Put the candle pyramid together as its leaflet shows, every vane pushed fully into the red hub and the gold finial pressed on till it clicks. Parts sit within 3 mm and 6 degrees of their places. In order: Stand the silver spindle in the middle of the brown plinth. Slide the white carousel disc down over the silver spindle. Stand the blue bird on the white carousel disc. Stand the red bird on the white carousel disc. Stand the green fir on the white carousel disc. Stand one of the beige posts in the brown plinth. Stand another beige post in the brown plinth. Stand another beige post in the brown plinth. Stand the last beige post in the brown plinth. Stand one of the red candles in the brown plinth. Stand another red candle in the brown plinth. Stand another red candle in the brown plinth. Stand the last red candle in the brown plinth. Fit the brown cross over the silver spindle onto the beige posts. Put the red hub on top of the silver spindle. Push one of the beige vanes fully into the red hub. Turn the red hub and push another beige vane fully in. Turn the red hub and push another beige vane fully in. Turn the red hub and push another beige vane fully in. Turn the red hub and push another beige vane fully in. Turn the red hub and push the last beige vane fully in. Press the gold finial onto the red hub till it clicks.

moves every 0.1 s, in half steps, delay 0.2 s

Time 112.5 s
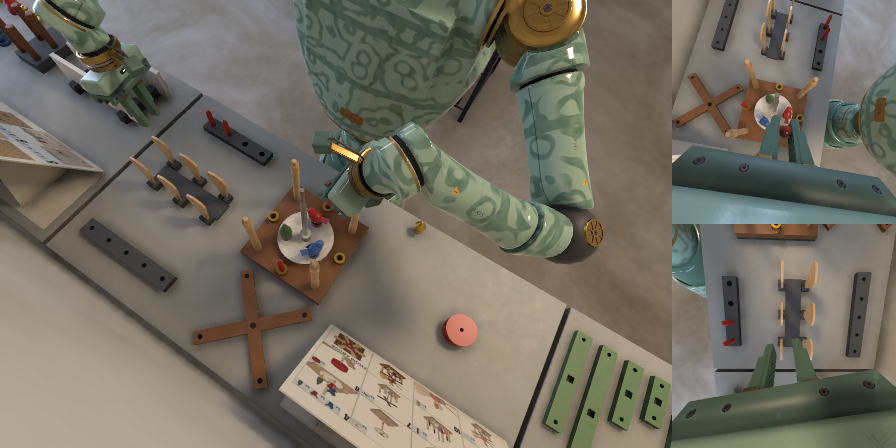C566 R413655372519597485469492405024e400597453 L504642323457586526553501585013e591623302

L522618473
L513620484
L505616493e509558546
L502600498
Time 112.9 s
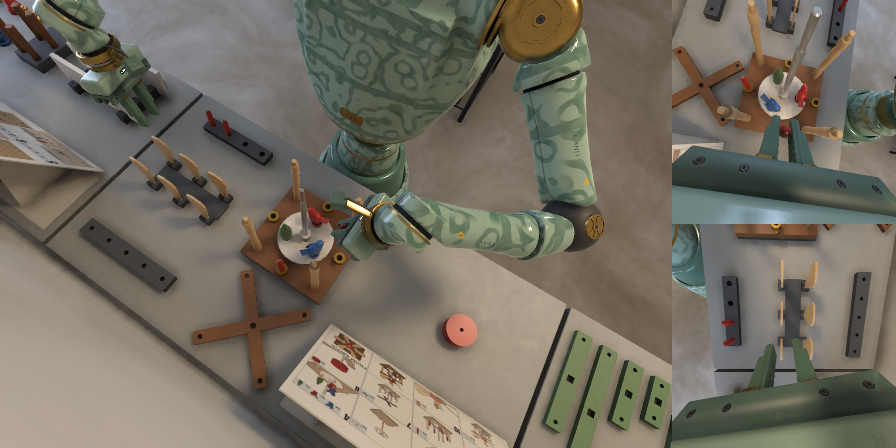C566 R413655373519597485469492405024e400597453 L509663316457586527554501584013e602633310

L500578500
L500544500
L500518502
hold
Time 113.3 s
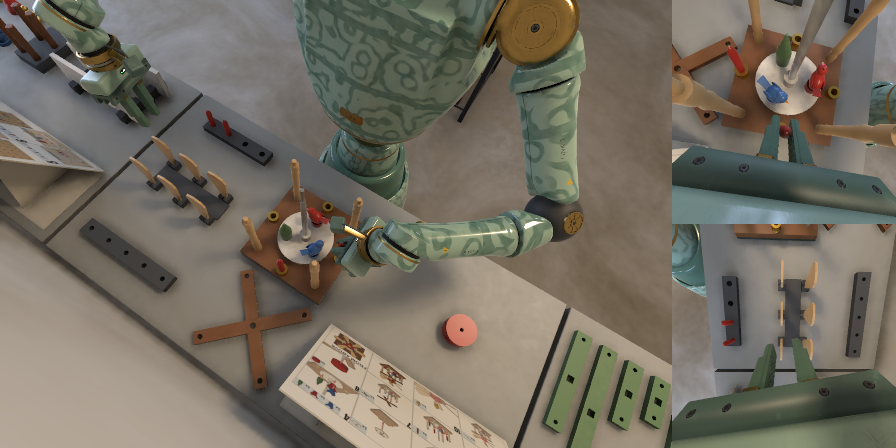C566 R413655372519597485469492405024e400597453 L510686315457586527554501584013e603643318

hold
L502500500
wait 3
L500504500
L500510500
